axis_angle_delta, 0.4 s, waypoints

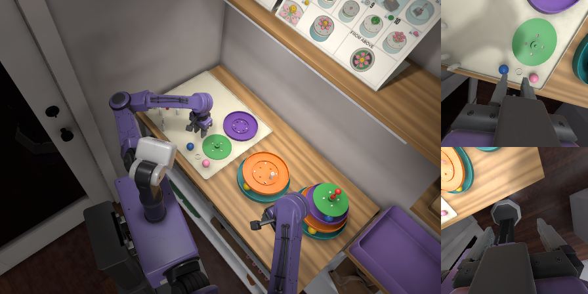R 370 -206 366, 0 0 -100, 0 -100 0, 94. L 373 373 149, 1 -1 -100, 39 -92 1, 31. Base. Camera 5 -383 1367, 29 45 -84, 90 -43 8

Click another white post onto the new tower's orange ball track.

right position: 0.0 0.0 0.0
left position: -10.2 14.1 -3.9; rotation: 0.08 0.12 0.99 3.5
base: 0.0 0.0 0.0
